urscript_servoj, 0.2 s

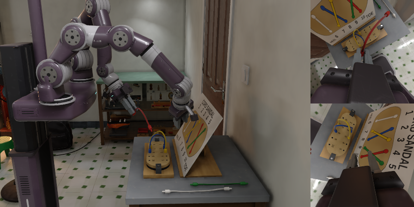R joints 4 37 43 57 -134 -52 15, 540 -91 1027, 5 57 -82, 76 51 40, 34. L joints -44 14 32 136 29 -36 -28, 330 15 1049, 55 -14 -82, -60 -75 -27, 12. Torso joints 841. Base. Camera 428 -1221 1433, 0 96 -27, 100 -1 -1
servoj([0.0632, 0.6416, 0.7563, 0.9901, -2.3325, -0.9158, 0.2574]) # right
rq_move(162) # right
servoj([-0.7760, 0.2358, 0.5642, 2.3671, 0.5099, -0.6301, -0.4808]) # left
rq_move(223) # left
set_torso([0.841])
set_base([0.000, 0.000, 0.0000])

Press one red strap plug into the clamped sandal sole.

servoj([-0.7060, 0.2264, 0.6315, 2.2613, 0.2117, -0.6392, -0.1447]) # left
rq_move(255) # left
set_base([0.000, 0.000, 0.0002])
